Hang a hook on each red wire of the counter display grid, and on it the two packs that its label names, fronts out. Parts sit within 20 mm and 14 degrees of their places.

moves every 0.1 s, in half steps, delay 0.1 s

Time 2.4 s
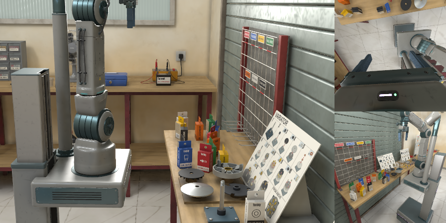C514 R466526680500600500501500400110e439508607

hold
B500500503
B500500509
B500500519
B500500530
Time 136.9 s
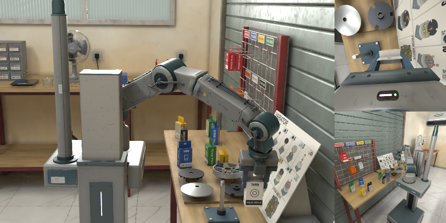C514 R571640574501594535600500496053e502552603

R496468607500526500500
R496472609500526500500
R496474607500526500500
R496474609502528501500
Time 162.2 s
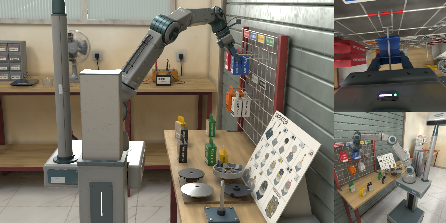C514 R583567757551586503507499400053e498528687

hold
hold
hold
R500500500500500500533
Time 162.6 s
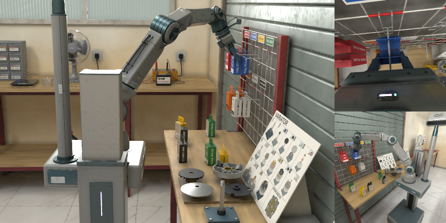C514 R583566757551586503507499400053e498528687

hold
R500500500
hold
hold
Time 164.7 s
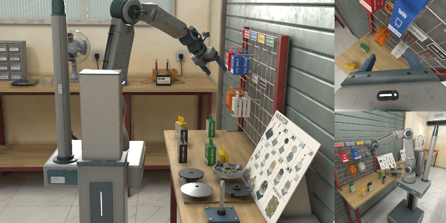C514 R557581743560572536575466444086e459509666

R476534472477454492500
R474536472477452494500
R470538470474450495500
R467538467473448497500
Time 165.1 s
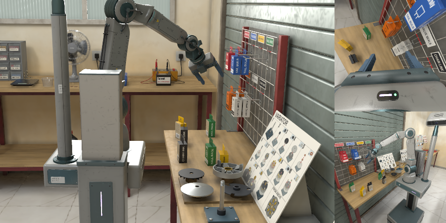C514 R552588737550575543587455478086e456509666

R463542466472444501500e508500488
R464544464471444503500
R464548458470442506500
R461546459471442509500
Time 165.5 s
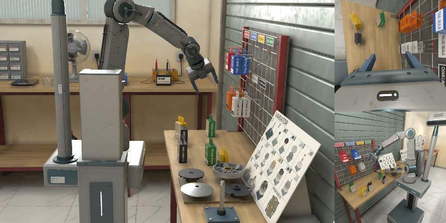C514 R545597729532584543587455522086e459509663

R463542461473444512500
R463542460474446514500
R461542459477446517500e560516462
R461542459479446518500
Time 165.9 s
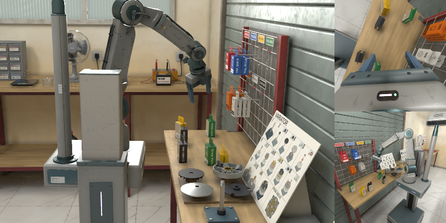C514 R537607721508594534573471562086e469511656

R464540458482446521482
R463540460484444522500
R463538460486444523500
R463538460488446523500
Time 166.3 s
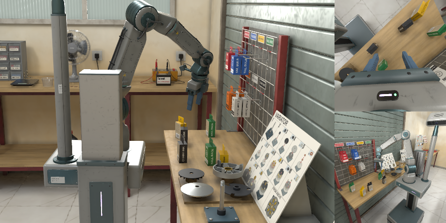C514 R529615712482596520544490589068e483516649

R463538460491446526500
R465542460493444527500
R469548462496448524500
R473558469499456521500
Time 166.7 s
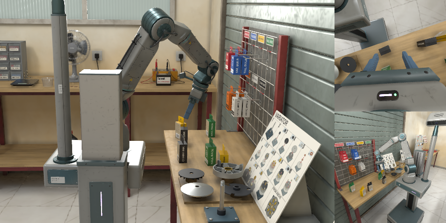C514 R521624704460591502506500600068e498525645

R479560476500466517500
R488550485500480511500
R494536494499492504500e529526495
R497518497500498500500
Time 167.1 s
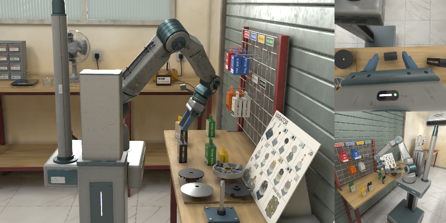C514 R518635699451587493485500599068e508533644

R500506500
hold
hold
hold
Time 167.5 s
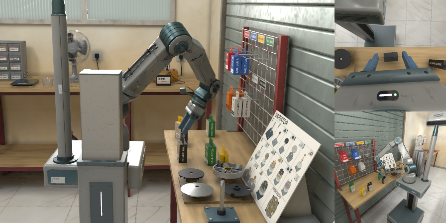C514 R517637699451587492484500599068e509533644

R502522501
R504546501497500501500
R506564500
R504568499500498500497
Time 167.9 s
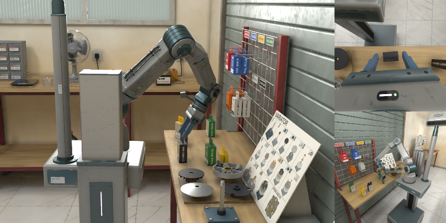C514 R518645699450586491484501599068e514538645

R500560500
R499546502
R499524502
R501508498500500500497
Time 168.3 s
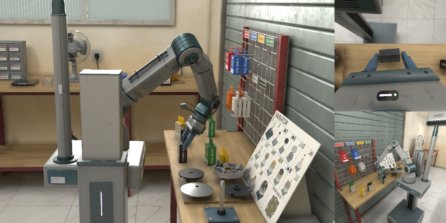C514 R518655699450586491483500599065e519544647

hold
R500500500500500500497
hold
R498498499500500500497
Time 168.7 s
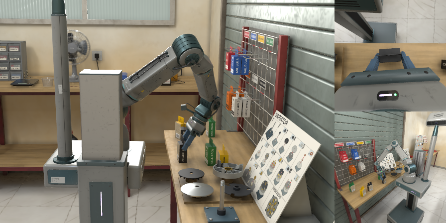C514 R518655699450586491483500599059e519544647

hold
R500500500500500500497
hold
R500500500500500500497
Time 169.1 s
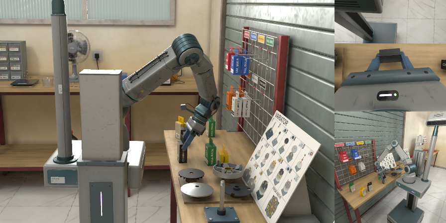C514 R518655699450586491483500599053e519544647

hold
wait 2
R501478503500506500500
R505456504500514500497
R513446505501528498500
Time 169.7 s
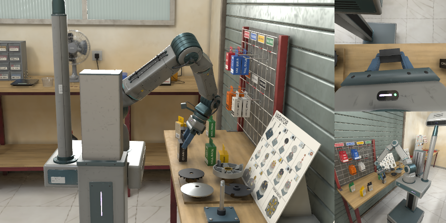C514 R519650699450586494488500599053e517541645

R518450509500540500500
R526458511500552500500
R529464514500560500500
R531468513500562500500
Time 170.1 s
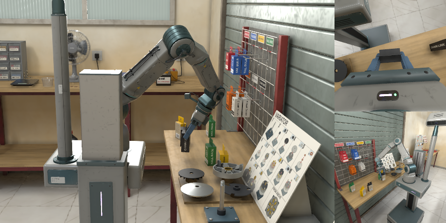C514 R524641702452587511524500597053e509535641

R531470513502562501500
R534472512502562501500
R535474510500564500500
R534474512500564500500
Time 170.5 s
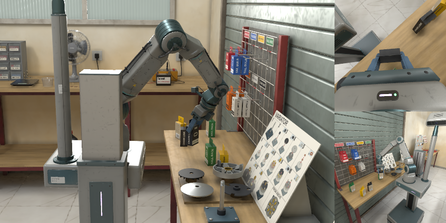C514 R531635704462587532565500576053e502530639

R534474512500562500500
R537472509500562500500
R537472509502562501500e460474501
R535474508503562499500e460474505
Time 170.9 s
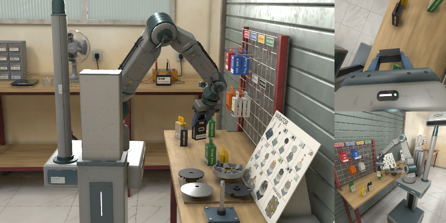C514 R538629706480587546592500539053e494524639

R536474506501562498500e459472515
R539474505500562500500e457472525
R539474505500562500500e457474532
R539476505500562500500
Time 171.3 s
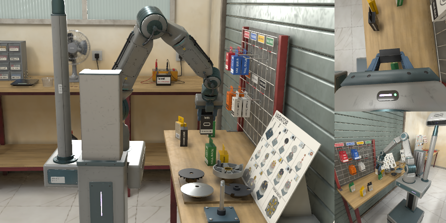C514 R546624707503586550600499494053e485518644

R537476504500564500500
R537474502500564500500
R537474502501562498500
R538476501501562498500
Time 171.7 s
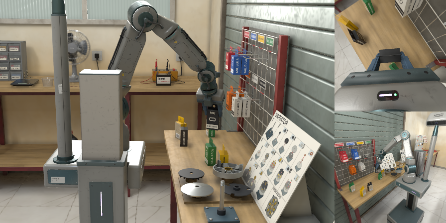C514 R554619708526586543587499450053e477514653

R536476500500562500500
R534474499500562500500
R534476499500562500500
R533476497502560501500
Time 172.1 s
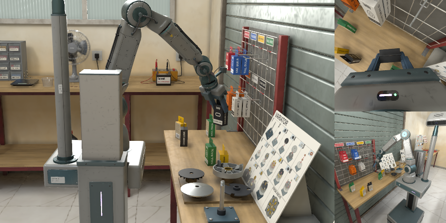C514 R562614708542586528556499417053e471512663

R533478497502558501500
R535480497500556500500
R537484498500552500500
R539490499501540498500
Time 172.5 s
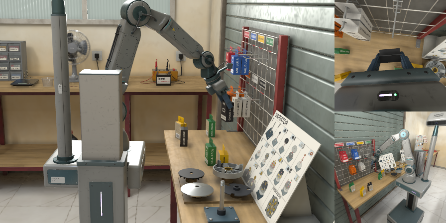C514 R569609707550586510520499402053e472512671

R534496499501526498500
R523500500500512500500
R511500500500504500500
R503500499500502500500
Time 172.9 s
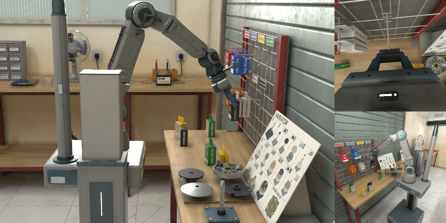C514 R575609707551586503508499400053e475514674

hold
hold
hold
R503502503
R507506505
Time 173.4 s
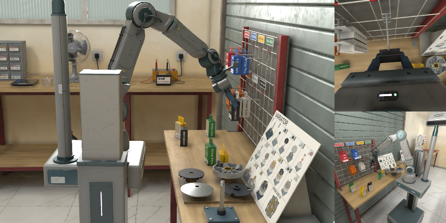C514 R575609707551586503507499400053e475514675

R515508505
R522508504
R527510501
R529512502
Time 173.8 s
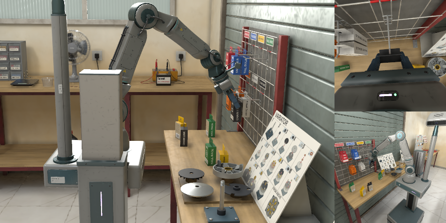C514 R578611708551586503507499400053e480516676

R537508502
R543502504
R550500503
R550500503e541520497
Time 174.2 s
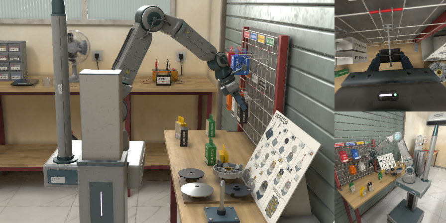C514 R586612709551586503507499400053e487519678

R541504504e535518497
R529504502
R515502501
hold
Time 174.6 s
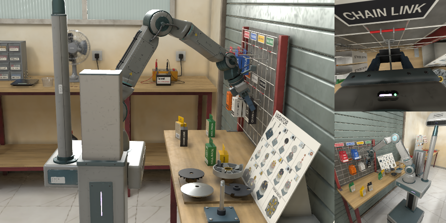C514 R594613709551586503507499400053e492522678

hold
hold
hold
R500500500500500500533
hold
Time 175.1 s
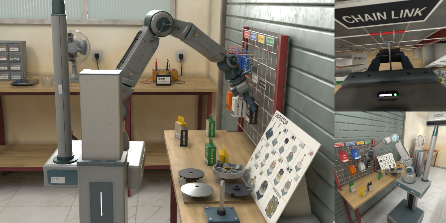C514 R595613709551586503507499400055e492522678

hold
hold
hold
hold
R485498499
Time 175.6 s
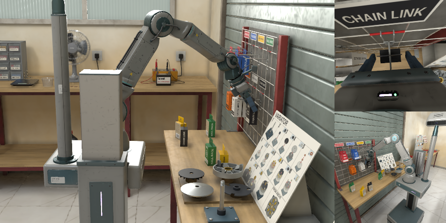C514 R595613709551586503507499400086e492522678

R471496498
R448492497
R436494496500498500500
R435498503499490504500
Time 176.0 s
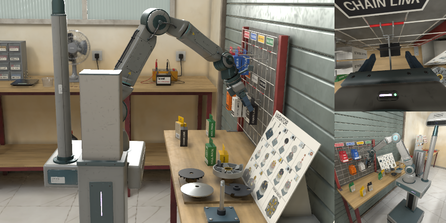C514 R587612709551586503508499400086e485518676

R444502510495478507500
R452508521495464507500
R455512531495450507500
R458514536499442504500
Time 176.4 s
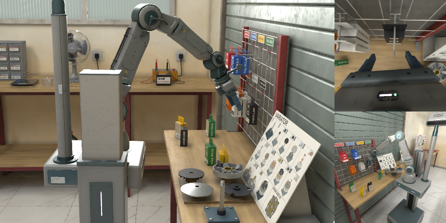C514 R575613712547588511527497404086e480515672

R461516539499440502500
R458516540499438502500
R458516540501436504500
R457516538501436504500e534512452
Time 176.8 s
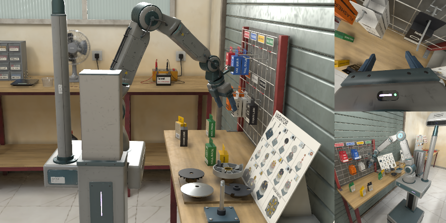C514 R566616720536589528566497425086e483516664

R458516536501438504500
R457516538501438504500
R457514538501436504500
R458516536501436504500
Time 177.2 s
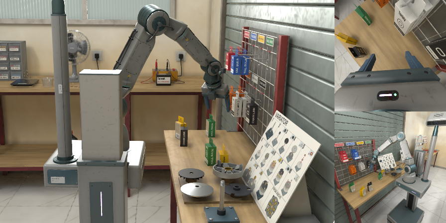C514 R557619728517590541592500462086e492520656

R456516533501438503500
R456516533501438498500
R456516533501438496500
R458514534501438496500
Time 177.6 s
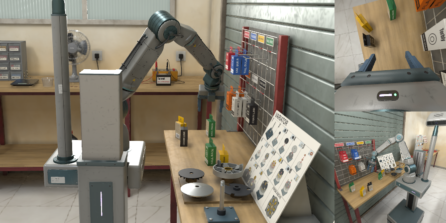C514 R548623735497590544600500507086e501526653

R459516532501438496500
R460516530501438496500
R458516530503438497482
R458514530503438499500
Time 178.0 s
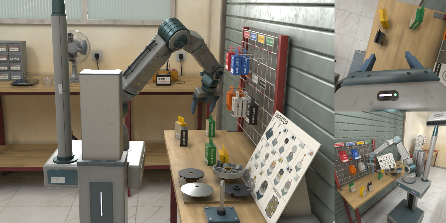C514 R539626742480590539586498551086e510533654

R458516530504438499500e549546517
R460516530504438501500e549550524
R458516528503440503500
R458514528501440504500
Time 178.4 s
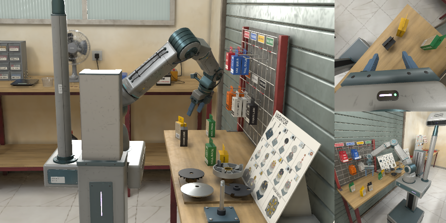C514 R531629748464589528555496584068e520543659

R459514526500440506500
R464518523498442506500
R469520521498450506500
R478522515497464503500
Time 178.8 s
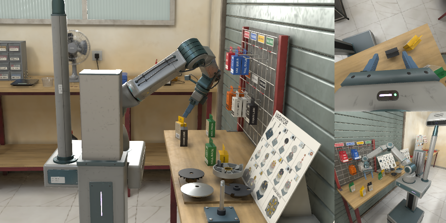C514 R523633753452587509515498599068e526552671

R487520508497478501500
R493514502498490499500
hold
R500502500500500500500
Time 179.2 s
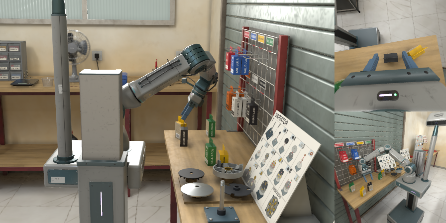C514 R520637755450587500500500600068e527555675

hold
hold
hold
R503514499
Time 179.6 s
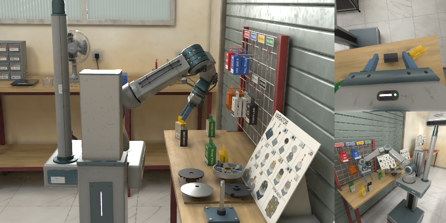C514 R520637755450587501500500600068e528555675

R506532500500498500500
R508546501
R506552500
R503554499
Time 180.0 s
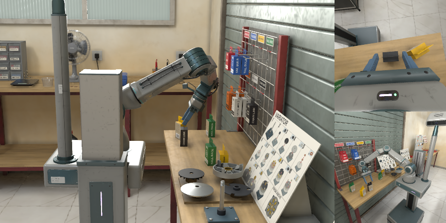C514 R522645755450586500499500600068e530560677

R500552500500500500497
R500542500
R500530500500500500497e509522503
R500516500e506514500
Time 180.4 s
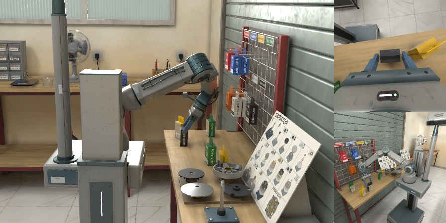C514 R521654755450586500499500600062e532565678

R502506501500500500497e502506501
R500500500
R500498500500500500497
R500498500
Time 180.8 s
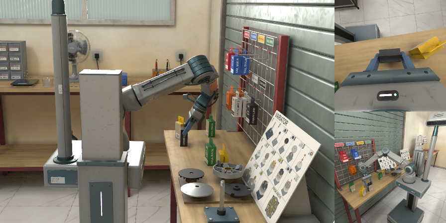C514 R522655755449586500499500600056e532566679

R500500500500500500497
hold
R500500500500500500497
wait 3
R503482497500506500500
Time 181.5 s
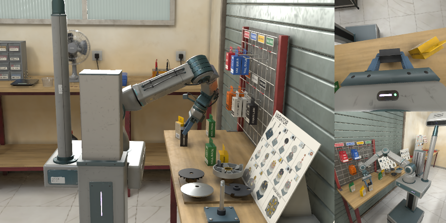C514 R522655755449586500499500600053e532566678

R506462494500514500500
R513452488501528498500
R519458483500540500500
R524462479500550500500
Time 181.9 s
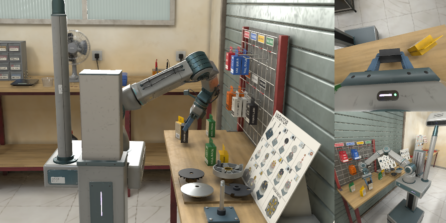C514 R524648753451587507514500599053e530559671

R529466476500556500500
R530470475500560500500
R531472473499560502500
R533472473500558500500e468456446
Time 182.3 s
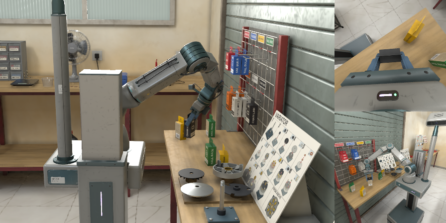C514 R530641748458587527553500585053e524548659

R533472473500558500500
R533472473500558500500
R535472474500558500500
R535472472500560500500
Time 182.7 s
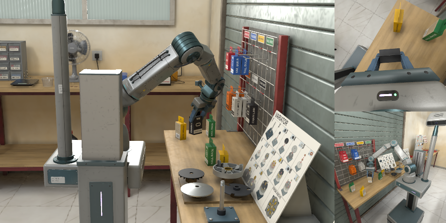C514 R537635743473587542583500555053e515538651

R534472470500560500500
R534472470500558500500
R534474470500558500500
R536474470500558500500
